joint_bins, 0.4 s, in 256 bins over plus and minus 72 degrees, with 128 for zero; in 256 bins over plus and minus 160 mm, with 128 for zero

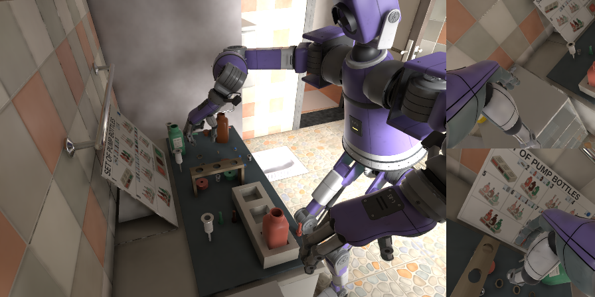R joints 108 49 -80 117 52 -90 79, 531 -165 1016, 0 -1 -100, 97 -24 0, 46, tips 15 16 124, 24 77 125, 7 77 125, -10 40 66. L joints 112 80 -65 95 99 -76 -12, 492 394 1124, 0 0 -100, -89 46 0, 96, tips 15 12 123, 21 -106 124, 4 -106 125, -13 -107 122. Torso joints 437. Base. Camera 744 548 1497, -30 -76 -57, -92 40 -5

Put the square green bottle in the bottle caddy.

127 141 129 114 126 124 137 123 128 128 128 128 128 128 128 128 128 128 128 128 128 128 128 128 128 128 128 255 128 128 128 128 128 128 128 128 128 128 128 128 128 128 128 128
